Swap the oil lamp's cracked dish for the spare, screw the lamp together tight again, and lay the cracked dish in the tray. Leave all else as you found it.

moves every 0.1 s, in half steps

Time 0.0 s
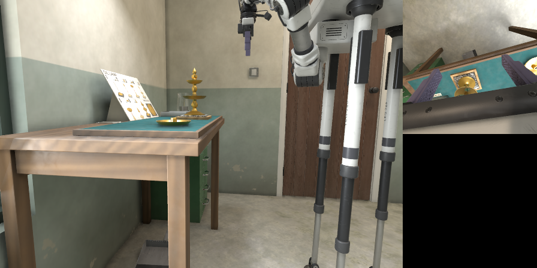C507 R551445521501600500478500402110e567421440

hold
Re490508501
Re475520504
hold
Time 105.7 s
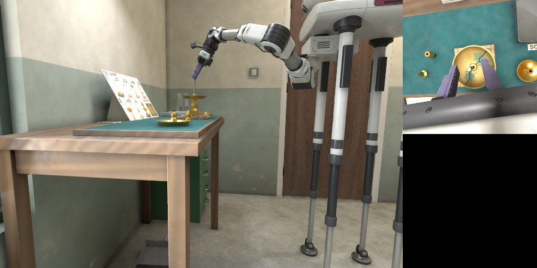C507 R490470556453588502504500600041e570439485

R500564500
R500564500
R501562498
R499562497
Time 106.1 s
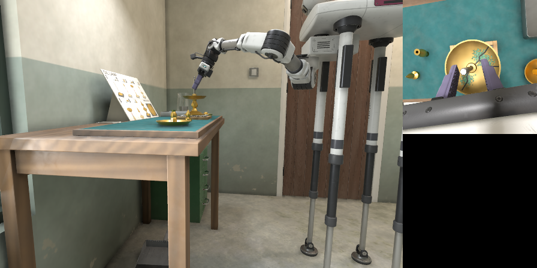C507 R490484556453588502504500600041e570445483

R498552499
R500538500
R500520500
R500508500
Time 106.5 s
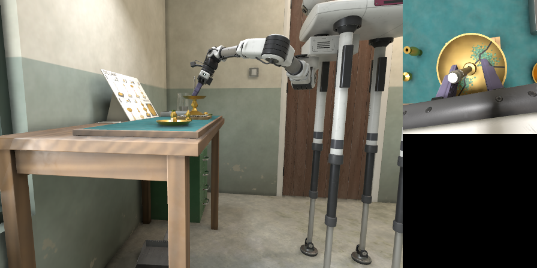C507 R490492556453588502504500600041e570449482

hold
hold
R500500500500500500471
hold
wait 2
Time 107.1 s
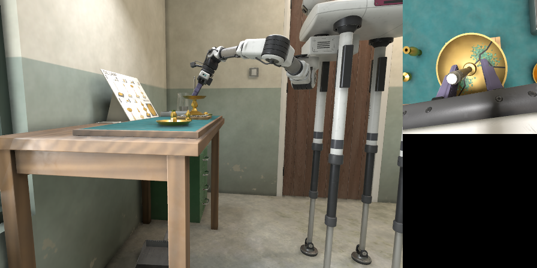C507 R490493556453588502504500600033e570449482

hold
hold
R500498500
R500488500
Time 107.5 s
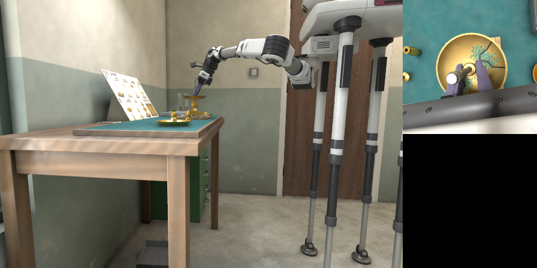C507 R490493556453588502504500600022e570449482

R500472500
R502450501
R502434501
R500424500
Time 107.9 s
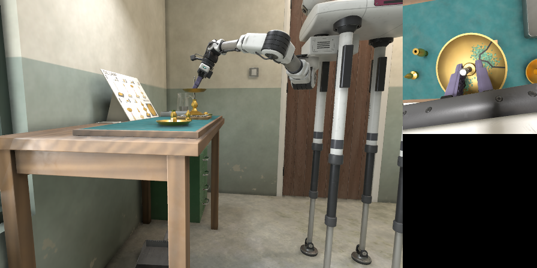C507 R490484556453588502504500600022e570445483

R500422500
R502424501
R502424501
R502424501
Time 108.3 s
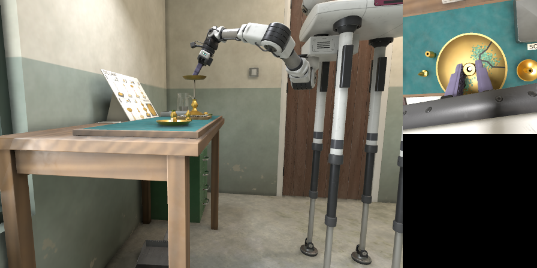C507 R490466556453588502504500600022e571438486

R501426503
R492432523e481478530
R481440547e452496549
R470462575e438500566
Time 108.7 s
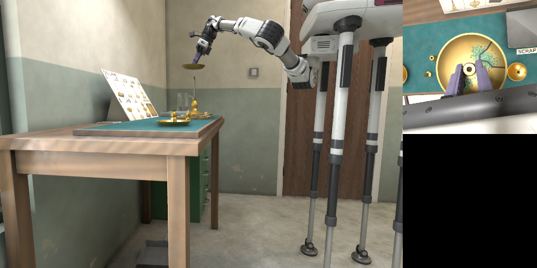C507 R488453563454589502504500600022e566433492

R463484591
R459494598
R460496601
R460500601
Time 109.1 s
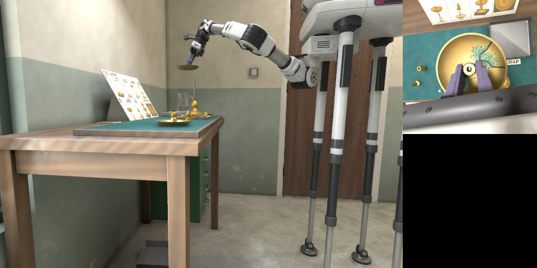C507 R479452583454589501504500600022e555431510

R460504601
R459512598
R460520597
R462532593
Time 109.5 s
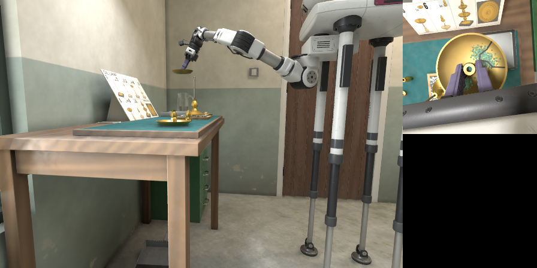C507 R472455602454589501504501600022e547431530

R464546590502502501500
R467562580
R471574569501500503500
R477586554
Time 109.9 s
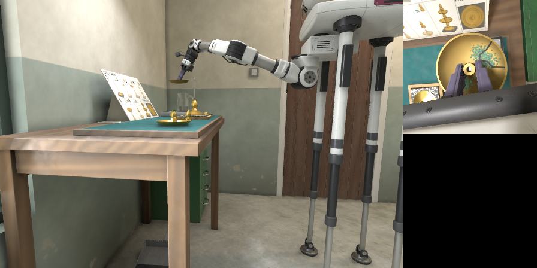C507 R464470620454589501504501600022e542437546

R481594542
R486602529
R491606520
R495606509
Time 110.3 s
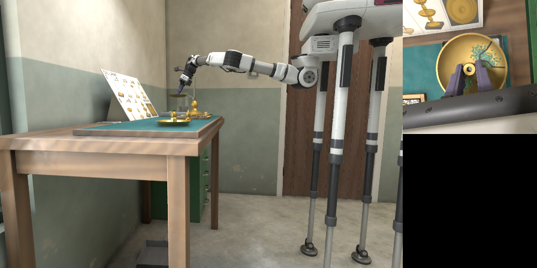C507 R462492626453588502504501600022e539447551

R498602503
R498590499
R499576497
R501558498
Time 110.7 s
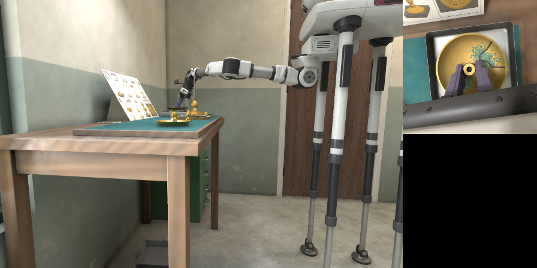C507 R461510626453588502504501600022e538457549

R502546501
R502528501
R500516500
R500506500
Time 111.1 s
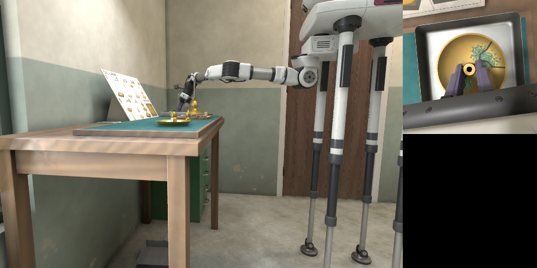C507 R461516626453588502504500600022e537460549

R500506500
hold
hold
hold
R503498499
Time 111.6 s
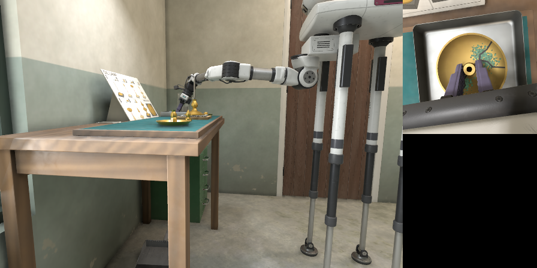C507 R461517626453588502504500600022e537461549

R503502499
R500504500
R500498500
hold
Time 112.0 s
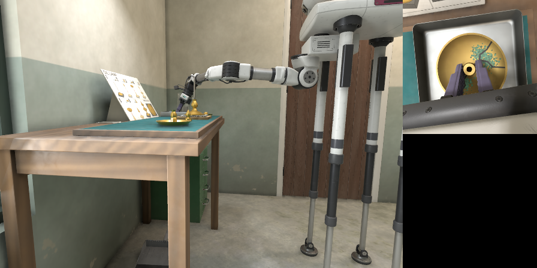C507 R462517626453588502504501600022e537461549

hold
hold
hold
hold
R500500500500500500521
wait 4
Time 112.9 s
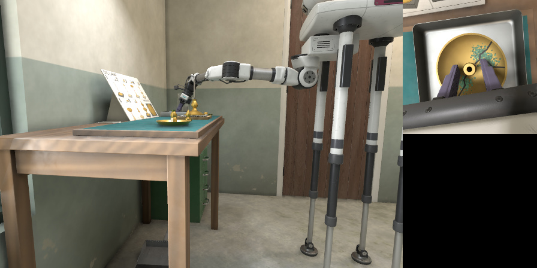C507 R461517626453588502504500600043e537461549

hold
R500498500
R500492500
R500484500
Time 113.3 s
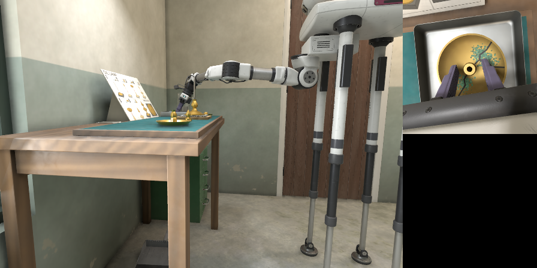C507 R461516626453588502504500600043e537460549

R500472500
R500456500
R500428500
R501404498
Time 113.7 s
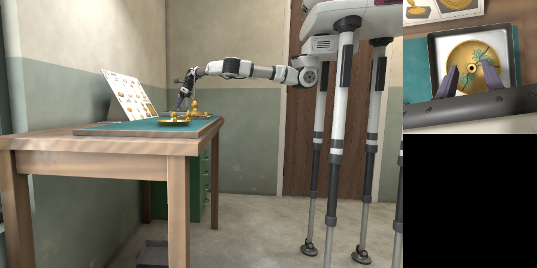C507 R461507626453588502504500600043e538456549

R502388497
R502386492
R502388480
R501392469
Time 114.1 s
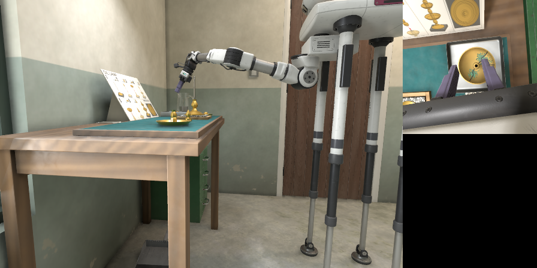C507 R462481623453588502504500600043e540445550

R504398452
R506406439
R505420421
R505434409
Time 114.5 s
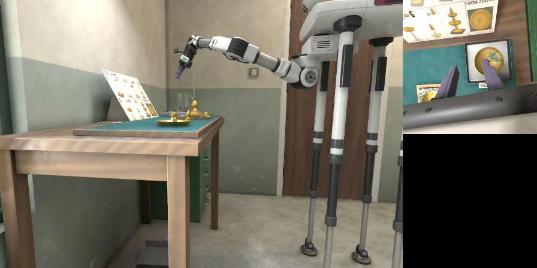C507 R463464612453588502504500600043e543435542

R506450398
R508466395e519496417
R508480390e513520416
R506490387
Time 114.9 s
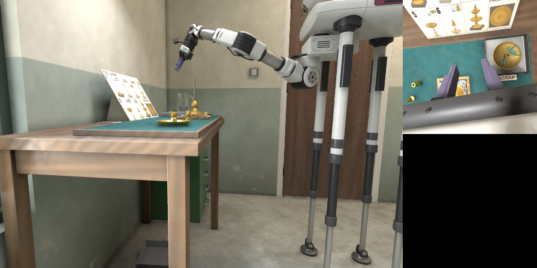C507 R464455590453588502504500600043e547434524

R507496385
R508498383
R509500386
R509502386
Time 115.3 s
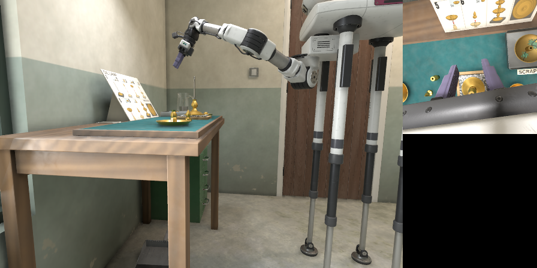C507 R466455565453588502504500600043e554437507

R509500386
R507500385
R506500387
R506502387
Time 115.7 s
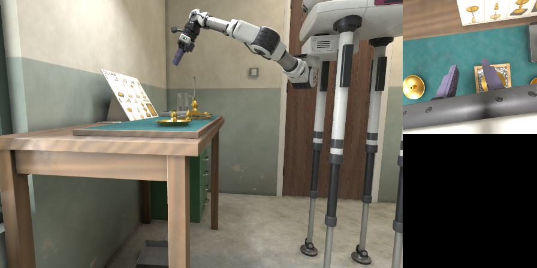C507 R468455538453588502504500600043e563439493

R509500386e539520451
R510500384e536520456
R507500385
R507500385
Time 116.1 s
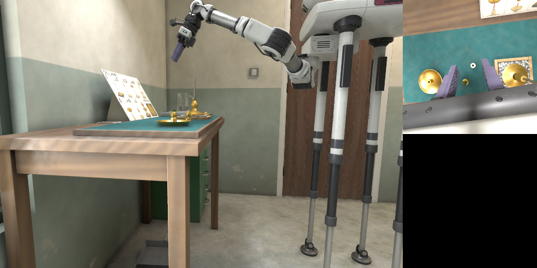C507 R470454514453588503504499600043e571443483

R509502386
R509504386
R508508388e531502476
R508518388
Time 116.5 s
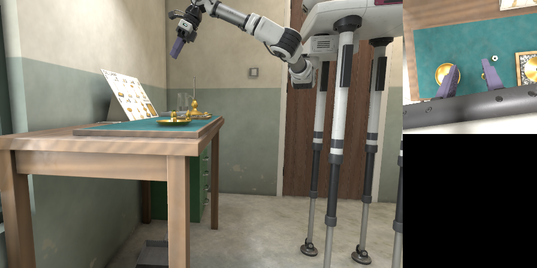C507 R471456490453588503505499600043e578445477

R507532389
R506546395
R506562407
R506576419497500501500
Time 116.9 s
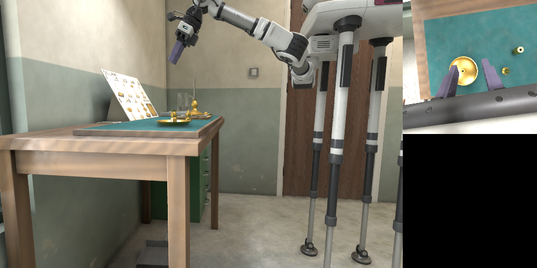C507 R473467469453588503505499600043e582450473

R504590431
R502600446
R503608463
R501612478
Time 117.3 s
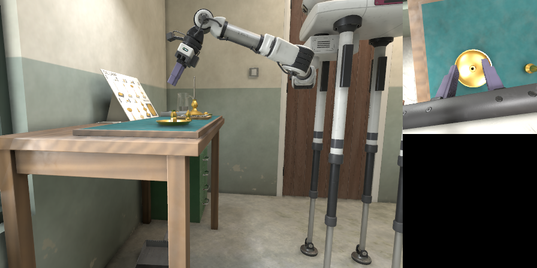C507 R474488459453588502505500600043e586461469

R501608487
R500600496
R501578498
R500552500
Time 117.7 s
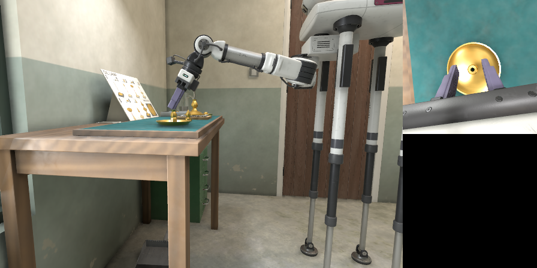C507 R474507458453588502505500600043e589472467

R500526500
hold
hold
hold
R502508501
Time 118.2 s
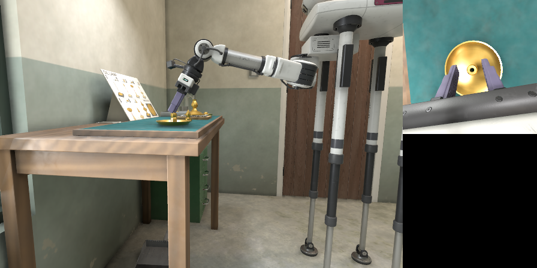C507 R474509458453588502505500600043e589474467

R504518500
R504530500
R504534500
R503532499
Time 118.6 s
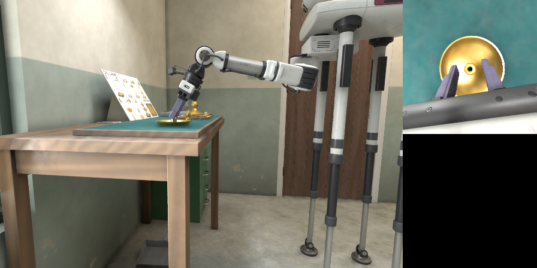C507 R475516458453588502505500600043e591477467

R501524498
hold
R500504500
hold
R500500500500500500470
hold
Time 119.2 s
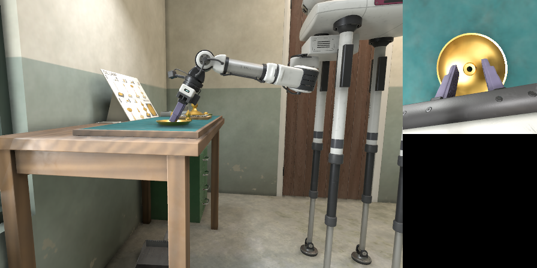C507 R475518458453588502505500600043e591479467

hold
hold
hold
hold
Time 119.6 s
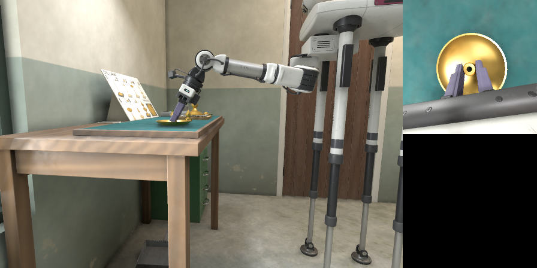C507 R475518458453588502505500600022e591479467

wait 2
R500492500
R500478500
R499452502
R502424501
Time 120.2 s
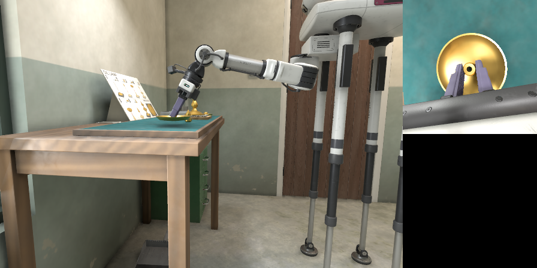C507 R474512458453588502505500600022e590476467

R502402501
R501392503
R501390507e484446507
R502390513e488448509
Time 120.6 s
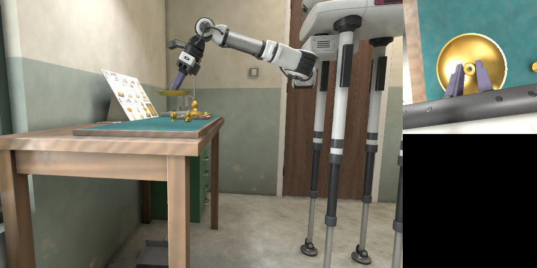C507 R475490459453588502505500600022e588465467

R503392523e487446511
R507394533
R508400548
R510410560
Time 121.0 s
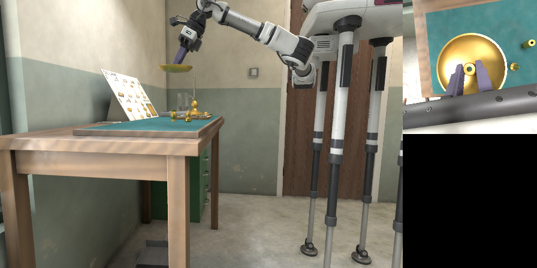C507 R476468467453588502504500600022e586454470

R512424573
R514436586
R515450596
R517464601
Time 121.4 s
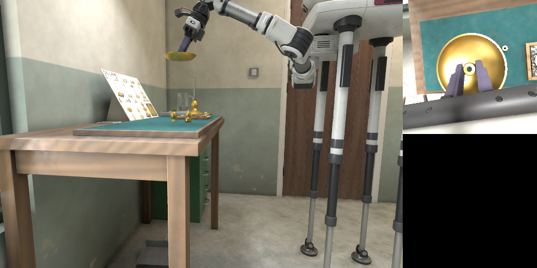C507 R479456485453588501504501600022e586446472

R517476606
R519486606
R519492606
R519496606
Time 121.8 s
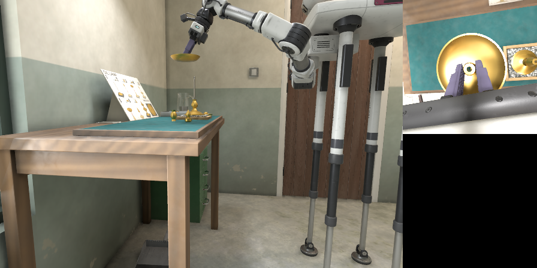C507 R482454507453588501504501600022e584442474

R518498608
R518500608e472490521
R519500606
R519498606
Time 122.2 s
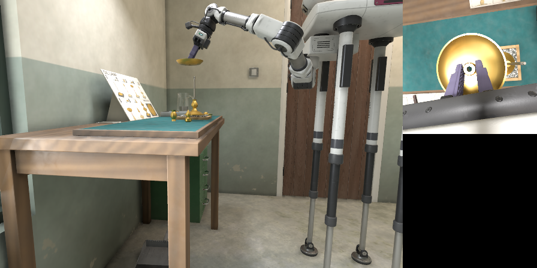C507 R486454527453588501504501600022e579439478

R518498608
R518498608
R517508597
R513524578
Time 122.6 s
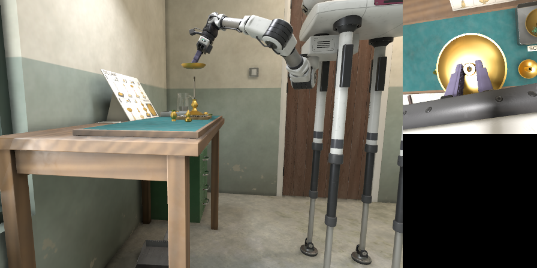C507 R490455551453588501504501600022e572435486

R508536551503500499500
R505536524
R503526504
hold
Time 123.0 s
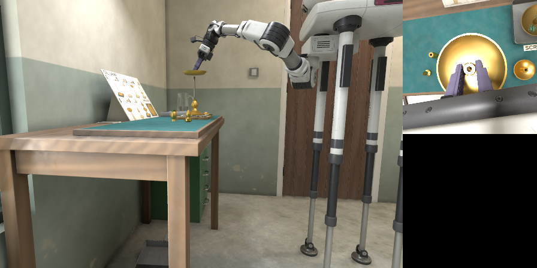C507 R490462556453588502504500600022e570437487

hold
hold
R500500500
R500504500
R500506500
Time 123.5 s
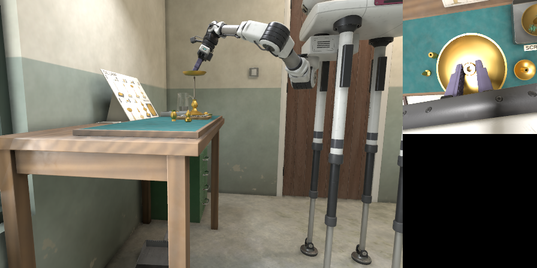C507 R490463556453588502504500600022e570437487

R500508500
R500508500
R503508499
R503508499
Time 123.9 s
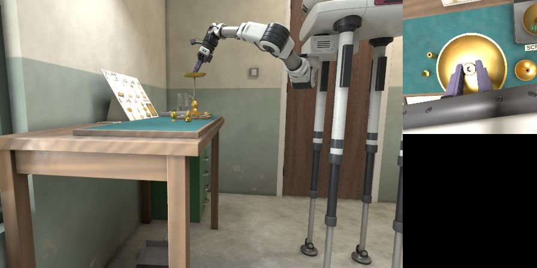C507 R490465556453588502504500600022e570438486

R501508498
R500508500
R500508500
R500508500
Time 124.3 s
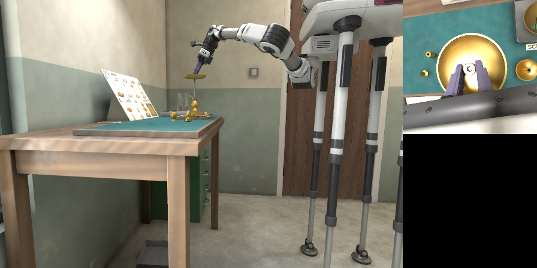C507 R490467556453588502504500600022e570439486

R500508500
R500508500
R502508501
R503508499
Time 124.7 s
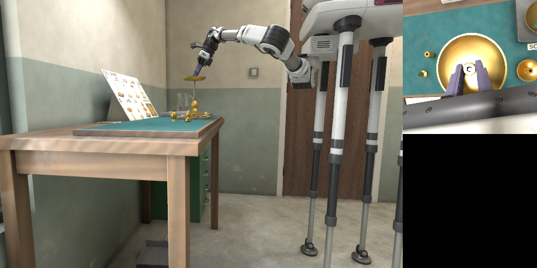C507 R490469556453588502504500600022e570440485

R501508498
R500508500
R500506500
hold
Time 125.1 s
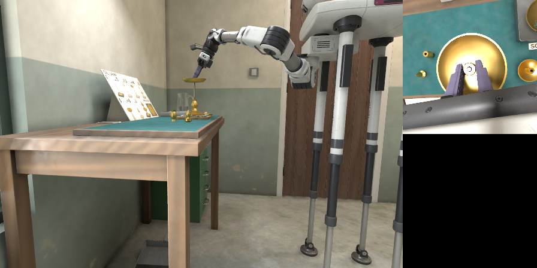C507 R490471556453588502504500600022e570441485

hold
hold
R502510501
R502526501
R500542500
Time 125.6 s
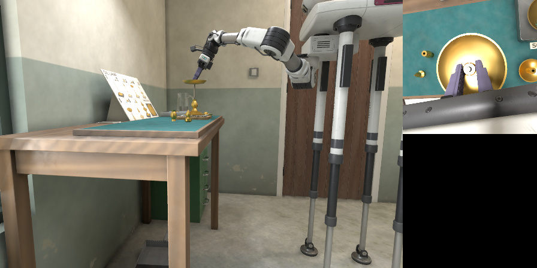C507 R490474556453588502504500600022e570442484

R500548500
R500552500
R502552501
R500548500
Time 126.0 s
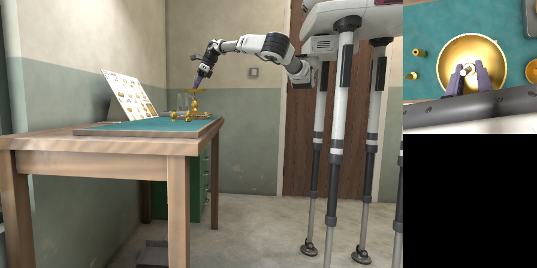C507 R490485556453588502504500600022e570447483

R501540498
R501524498
R501512498
R500506500
